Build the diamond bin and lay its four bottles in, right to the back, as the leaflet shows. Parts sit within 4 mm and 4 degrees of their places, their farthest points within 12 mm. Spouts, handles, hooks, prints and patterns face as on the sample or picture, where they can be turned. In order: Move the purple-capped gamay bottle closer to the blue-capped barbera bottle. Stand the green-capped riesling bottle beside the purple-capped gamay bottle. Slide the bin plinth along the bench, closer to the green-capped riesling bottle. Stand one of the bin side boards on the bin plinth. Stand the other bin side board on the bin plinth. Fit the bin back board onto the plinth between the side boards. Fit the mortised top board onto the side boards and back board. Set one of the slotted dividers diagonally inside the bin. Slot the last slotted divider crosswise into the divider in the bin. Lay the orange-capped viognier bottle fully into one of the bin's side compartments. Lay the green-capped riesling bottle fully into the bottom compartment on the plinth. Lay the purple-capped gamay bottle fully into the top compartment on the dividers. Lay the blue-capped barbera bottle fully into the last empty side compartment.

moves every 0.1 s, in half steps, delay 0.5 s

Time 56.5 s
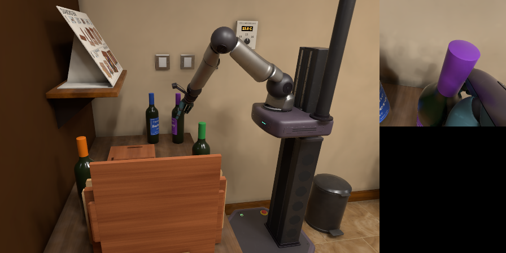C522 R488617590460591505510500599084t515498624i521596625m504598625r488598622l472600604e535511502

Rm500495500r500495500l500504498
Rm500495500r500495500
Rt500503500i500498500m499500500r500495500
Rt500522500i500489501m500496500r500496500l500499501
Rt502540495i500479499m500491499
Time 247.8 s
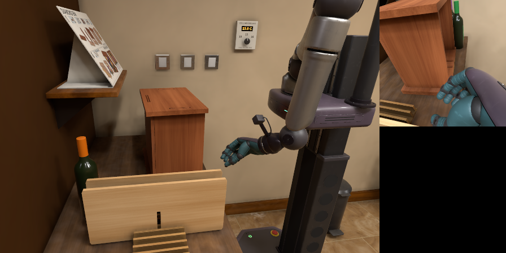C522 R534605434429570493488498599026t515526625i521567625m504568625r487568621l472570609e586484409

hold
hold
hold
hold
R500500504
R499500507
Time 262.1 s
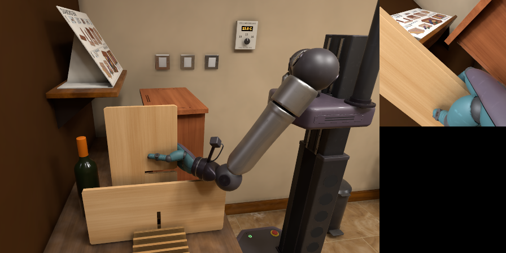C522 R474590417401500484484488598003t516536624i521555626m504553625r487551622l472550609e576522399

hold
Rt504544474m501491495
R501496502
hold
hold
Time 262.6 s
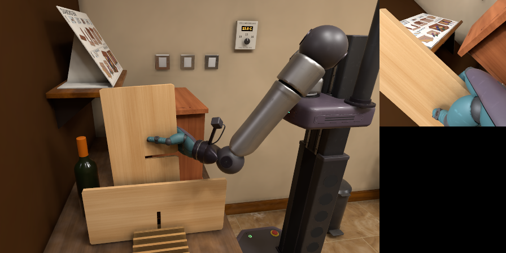C522 R474575416401500484484488598003t517536624i521555626m504552624r487549622l473549608e579509401

R506480512
R513460525e520470503
R523430540
R530410550
R533392559
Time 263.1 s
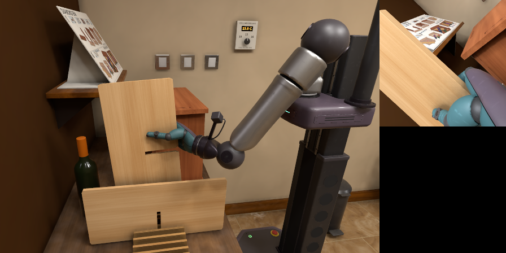C522 R474572416401500484484488598003t517536624i521555626m504552624r487549622l473549608e579507401

R536386565
R535382568e545398544
R537384567e549400551
R536388565e548404558
R533394559t503544474m500492496r502493496e545410565
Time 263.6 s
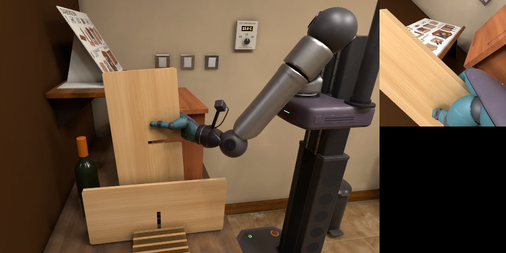C522 R477564421401500484484488598003t517536624i521555626m504552624r487549622l473549608e583499403

R527414552
R520436539
R512462523
hold
hold
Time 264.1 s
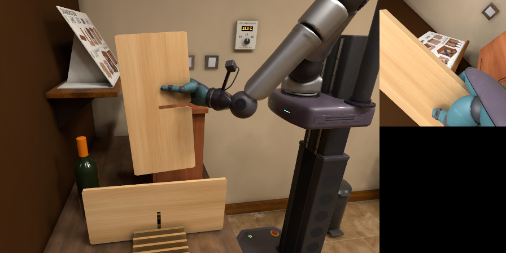C522 R485538436401500484484488598003t517536624i521555626m504552624r487549622l473549608e595473415

hold
hold
hold
hold
R504496503
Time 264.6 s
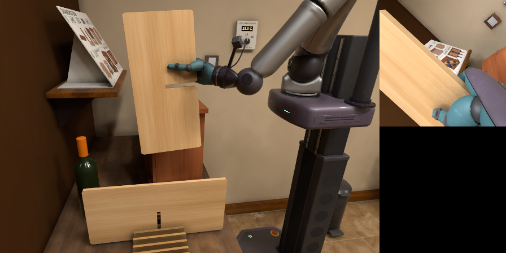C522 R488528441401500484484488598003t516536624i521555626m503552624r488549621l473549608e598466422

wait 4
Rt502543474i498471484r501494496 B497506500
B491516500
B484529500
B478540500
R507496496 B474548500
B471554500
B469557500
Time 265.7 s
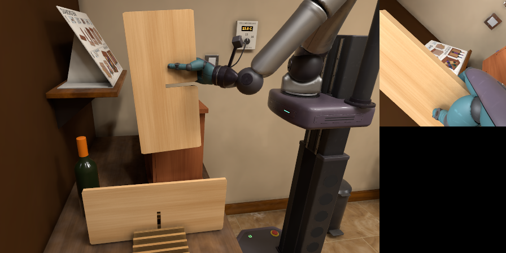C522 R488527441401500484484488598003t516536624i521555626m503553624r488549621l473549608e600466420

B468557500
B470555500
B472551500
B476544500
B481534500
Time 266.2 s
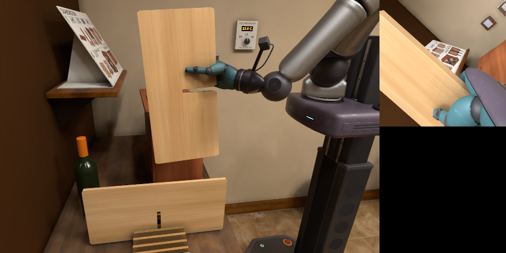C522 R503527422401500484484488598003t515536624i520555626m503553624r488550621l473549608e613466403

B488523500
B494511500
hold
hold
hold
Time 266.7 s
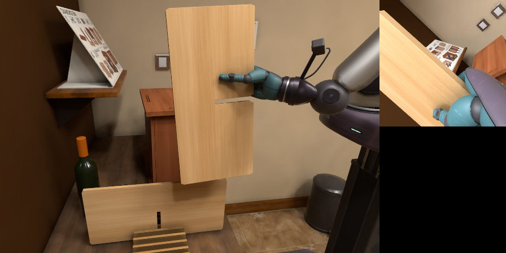C522 R523527397401500484484488598003t515536624i520555626m503553624r488550621l473549608e633466378

hold
hold
hold
hold
R502492512499492503500t502543475i498470484m502492496r501494497
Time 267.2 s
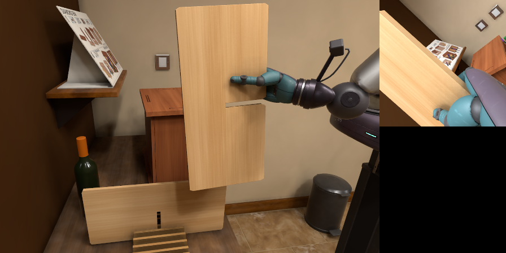C522 R527527393401500484484488598003t515536624i520555626m503553624r488550621l473549608e637466373

R503486523500484504500
R505476540499472507500
R505470554498464510500
R506468564498458510500
R505468567499454512500
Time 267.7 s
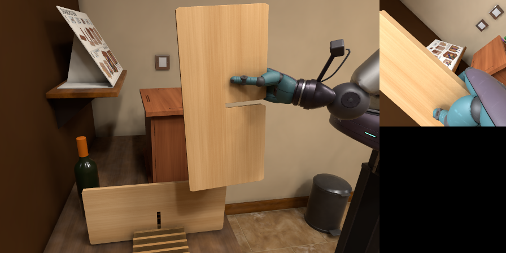C522 R527527392401500484484488598003t515536624i520555626m503553624r488550621l473549608e637466372

R505466567499452512500
R506466569497452511500
R512468579496452509500e417492548
R517472595495452507500e401502551
R527480612495458503500e391512554
